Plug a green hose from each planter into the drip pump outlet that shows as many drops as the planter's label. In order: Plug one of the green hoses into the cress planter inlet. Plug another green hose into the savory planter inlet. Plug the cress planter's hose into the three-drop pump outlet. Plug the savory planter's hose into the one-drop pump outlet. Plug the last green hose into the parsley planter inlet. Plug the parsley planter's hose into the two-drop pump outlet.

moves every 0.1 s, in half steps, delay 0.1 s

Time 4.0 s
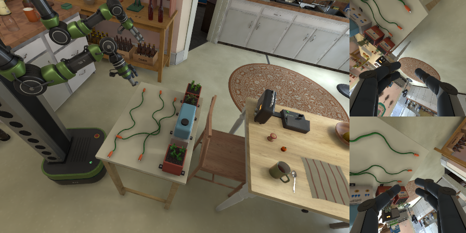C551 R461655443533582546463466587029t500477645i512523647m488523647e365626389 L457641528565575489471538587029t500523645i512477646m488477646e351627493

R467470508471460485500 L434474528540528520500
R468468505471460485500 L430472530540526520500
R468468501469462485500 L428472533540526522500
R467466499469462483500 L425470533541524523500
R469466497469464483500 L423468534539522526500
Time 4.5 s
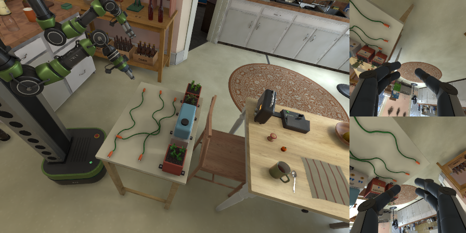C551 R455650444531587538438488578029t500477645i512523647m488523647e361627389 L444637534553585499485510598029t500523645i512477646m488477646e345628491

R471464495469464483500 L423466534539520526500
R472466493469468485500 L426466533535518526500
R474468492471472487500 L432468530533516525500
R479474494476478488500 L443472524526512520500
R485478494482484491500 L454478518521508517500
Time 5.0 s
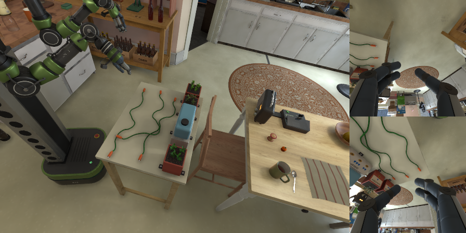C551 R450643443533591526422511562029t500477645i512523647m488523647e357628388 L429631541539591515499484599029t500523645i512477646m488477646e340629490

R489484496489488494500 L468486512514504512500
hold
R495496497
hold
hold
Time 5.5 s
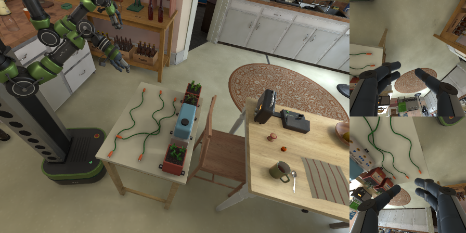C551 R448641443535591522419517555029t500477645i512523647m488523647e356628387 L424629543533592521503477597029t500523645i512477646m488477646e338629489

hold
hold
R497498496 L495496497
R495498497
hold
hold
R498498498500500498500
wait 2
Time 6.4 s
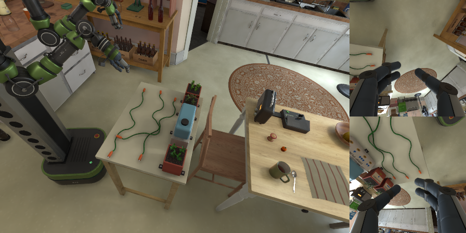C551 R448641442535591522419517556029t500477645i512523647m488523647e355628387 L424628543533592521503477597029t500523645i512477646m488477646e338629489

hold
B502502498
B506509494
B511518489
B517527483
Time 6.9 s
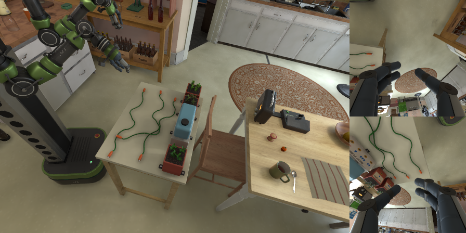C551 R448640442536591522419518556029t500477645i512523647m488523647e356628388 L425628543534592521504476597029t500523645i512477646m488477646e339629490

B523535477
B528542472
B531547469
B534551466
B537554463
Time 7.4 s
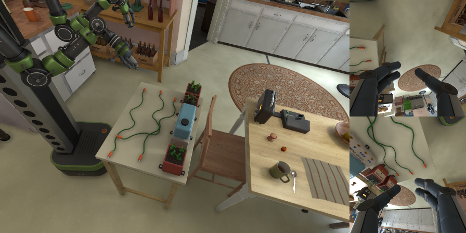C551 R460641452537591519424518563029t500477645i512523647m488523647e363628406 L446628554535592518512477596029t500523645i512477646m488477646e356629508

L497498497 B538556462
B538556462
B537555463
B536553465
B533549467
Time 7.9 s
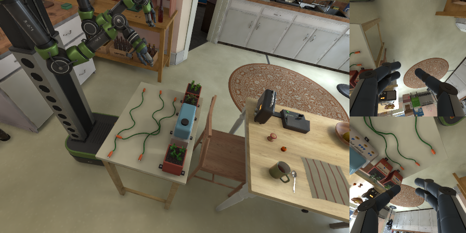C551 R481641463539591513434518573029t500477645i512523647m488523647e377628430 L481628566537592512526477594029t500523645i512477646m488477646e384629533

B530544470
B525538475
B520530480
B514522485
R493498495500500500500 B509514491
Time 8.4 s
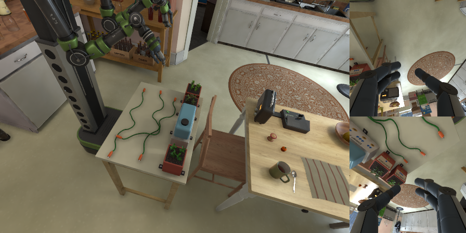C551 R497641469540591509442518579029t500477645i512523647m488523647e390628448 L508629572538592508535477591029t500523645i512477646m488477646e408629549

hold
hold
hold
hold
hold
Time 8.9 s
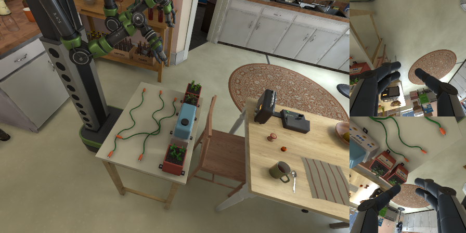C551 R498641469541591508443518580029t500477645i512523647m488523647e392628450 L511628572539592508537477590029t500523645i512477646m488477646e411629552

hold
hold
hold
hold
hold
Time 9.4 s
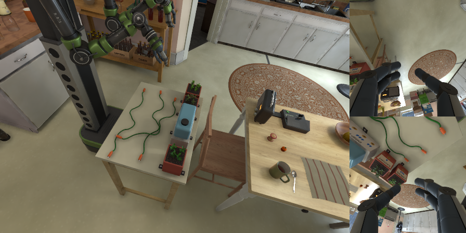C551 R499641470540591508443518580029t500477645i512523647m488523647e393628450 L512628573538592508537477590029t500523645i512477646m488477646e412629552

hold
hold
hold
hold
R497506499e500508500 L497506499e500508500
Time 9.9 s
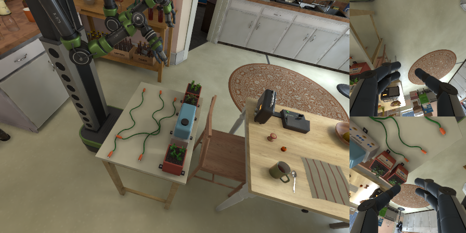C551 R499641470540591508443518580029t500477645i512523647m488523647e393628450 L512628573539592508537477590029t500523645i512477646m488477646e412629552

R497518499e500520500 L497518499e500520500
R497534499e500536500 L497532499e500536500
R497548499e500548500 L497548499e500548500
R497562499e497556499 L497562499e496554500
R497568499e496558498 L497568499e493558500
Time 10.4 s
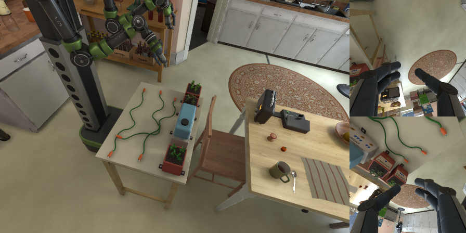C551 R499645470540591508443518580029t500477645i512523647m488523647e393632450 L511633573539592508537477590029t500523645i512477646m488477646e412633552

R497564499e497558499 L497564499e496558500
R497560499e500558500 L497560499e498558501
R497556499e500558500 L497556499e500558500
R497556499e500558500 L497556499e500558500
R497556499e500558500 L497556499e502558499
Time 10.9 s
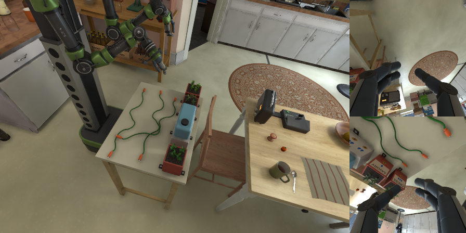C551 R499658470540591508443518580029t500477645i512523647m488523647e392644450 L511646573539592508537477590029t500523645i512477646m488477646e411645552

R497556499e503558501 L497556499e502558499
R497558499e500558500 L497556499e502558499
R497554499e503558501 L497554499e503558501
R497556499e503558501 L497556499e502558499
R499554498e503558501 L497554499e503558501
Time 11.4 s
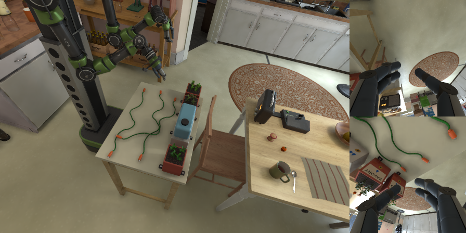C551 R499670470540591508443518580029t500477645i512523647m488523647e392655450 L511657573539592508537477590029t500523645i512477646m488477646e411656552

R499554498e503558501 L497554499e503558501
R499548498e505558501 L497548499e507558500
R497538499e505552501 L497538499e509552499
R498524501
hold
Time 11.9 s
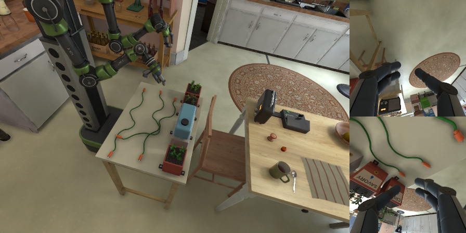C551 R499680470540591508443518580029t500477645i512523647m488523647e392667450 L511668573539592508537477590029t500523645i512477646m488477646e411668552

L497502499
hold
hold
R508508498498496504500t500494500i500506500m500506500
R521514500495490507500
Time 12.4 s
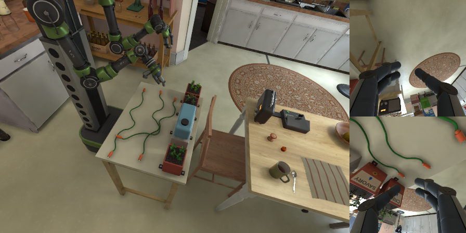C551 R499681470540591508443518580029t500477645i512523647m488523647e393669450 L511669573539592508537477590029t500523645i512477646m488477646e412670552

R534522499493484511500
R541526499492478514500i500502500m500502500
R546530499489472518500
R548532500489468520500
R548534500490466522500
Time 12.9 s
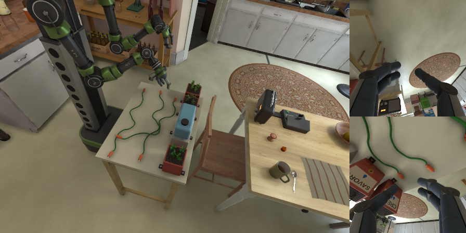C551 R506686470531595508432516571040t500471645i512528647m488528647e399667452 L511669573539592508537477590029t500523645i512477646m488477646e412670552

R548534500491464524500
R548536500492464523500
R547538501492464523500
R544540500494466522500
R537540500497470518500
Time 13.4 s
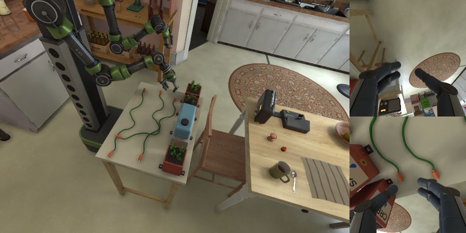C551 R516695470511599507413506549040t500471645i512528647m488528647e414663454 L511669573539592508537477590029t500523645i512477646m488477646e412670552

R530540499497476515500
R521536500499482510500
R512526500
hold
hold
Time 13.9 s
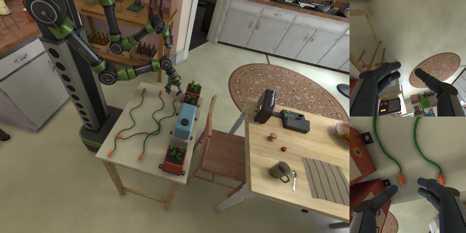C551 R521701470503600506408500539040t500471645i512528647m488528647e419660454 L511669573539592508537477590029t500523645i512477646m488477646e412670552

R499500498
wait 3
R502510496498496501500t500498500i500502500m500502500
R506522494498490501500
R507532492498486504500
R507538492498484504500
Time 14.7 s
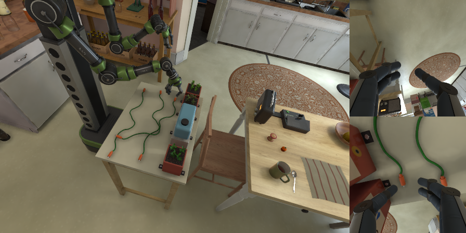C551 R521703470502600506407500537043t500470645i512529647m488529647e420660454 L511669573539592508537477590029t500523645i512477646m488477646e412670552

R508540493498482504500
R506540494498482504500
R502538496
R500536496498492501500
R499530498
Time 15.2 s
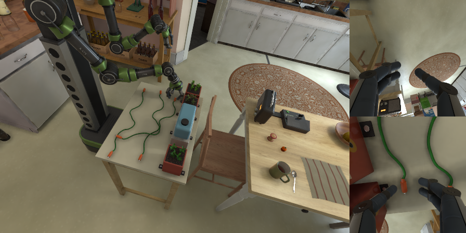C551 R523712468499600504403498526044t500469645i512530647m488530647e422659454 L511669573539592508537477590029t500523645i512477646m488477646e412670552

R499526498
hold
hold
hold
hold
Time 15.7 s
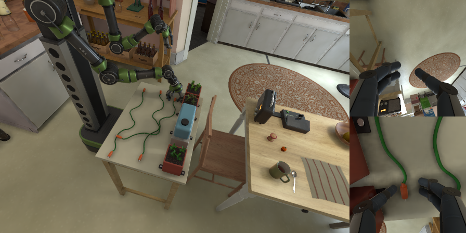C551 R523715468499600504403498524044t500469645i512530647m488530647e422659453 L511669573539592508537477590029t500523645i512477646m488477646e412670552

R497500499
Rt500502501i500497500m500497500
Rt500505499i500495499m500495499
Rt500510498i500491498m500491498
Rt500513496i500489497m500489497
R497498499t500497501i500502500m500502500
Rt500493502
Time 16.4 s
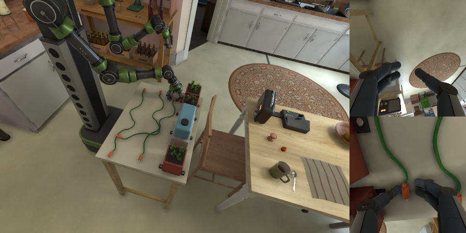C551 R523716468499600504403498524024t500480643i512521645m488521645e422659453 L511669573539592508537477590029t500523645i512477646m488477646e412670552

Ri500507502m500507502
Ri500503501m500503501
Rt500497501
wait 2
R497500499500494500500t500501500
R499500498500490500500t500506498i500495499m500495499
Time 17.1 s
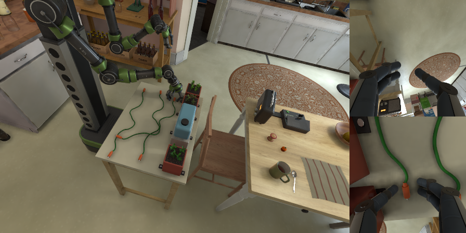C551 R523715468499600504403498524039t500471646i512527646m488527646e422659454 L511669573539592508537477590029t500523645i512477646m488477646e412670552

Rt500514496i500489498m500489498
R499500498500494500500t500522492i500483495m500483495
Rt500522491i500482494m500482494
Rt500495504i500502502m500502502
Rt500487506i500503503m500507503
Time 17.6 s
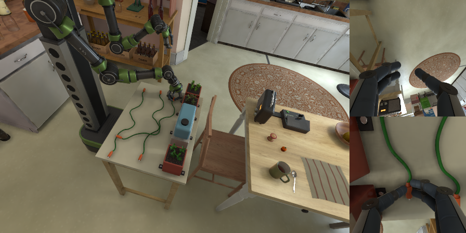C551 R523716468498600504402498520005t500491639i512513643m488514643e422659453 L511669573539592508537477590029t500523645i512477646m488477646e412670552

R497500499i500502504m500507503
Rt500494502i500499502
Ri500496501
Ri500495500
Ri500494499
